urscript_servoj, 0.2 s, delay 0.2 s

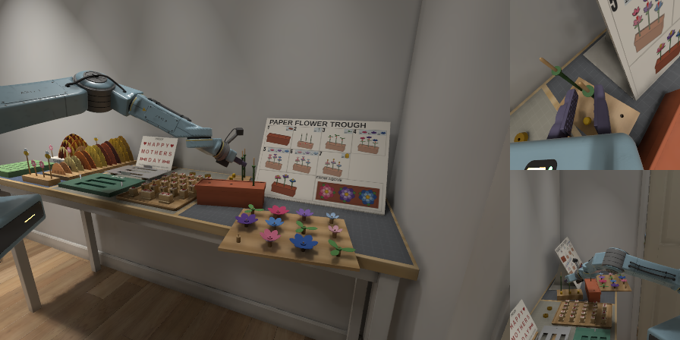R joints -51 73 -59 83 -33 -36 -81, 778 247 882, 82 20 -54, 24 -97 0, 26. Torso joints 507. Camera 538 -556 1084, 33 91 -26, 94 -34 2
servoj([-0.8900, 1.2691, -1.0245, 1.4541, -0.5689, -0.6276, -1.4094])
rq_move(163)
set_torso([0.507])

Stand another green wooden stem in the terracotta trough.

rq_move(255)
